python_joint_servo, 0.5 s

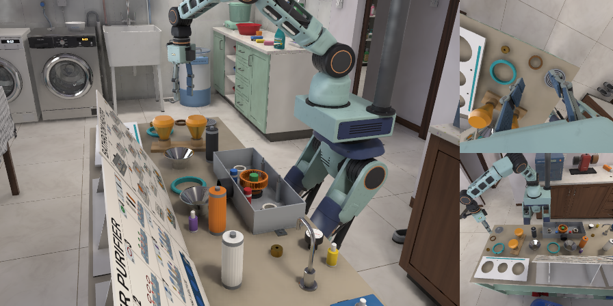R joints 3 49 -56 88 43 67 -16, 456 -342 952, 0 0 -100, -79 -61 0, 64. Torso joints 352. Base. Camera 754 1110 1361, -29 -86 -41, -95 31 2
arm.servo_j([0.059, 0.851, -0.974, 1.539, 0.742, 1.162, -0.273])
arm.gripper.move(0.064)
torso.move(0.352)
base.move(0.000, 0.000, 0.000)

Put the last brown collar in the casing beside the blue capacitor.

arm.servo_j([0.141, 0.975, -0.887, 1.526, 0.831, 1.045, -0.332])
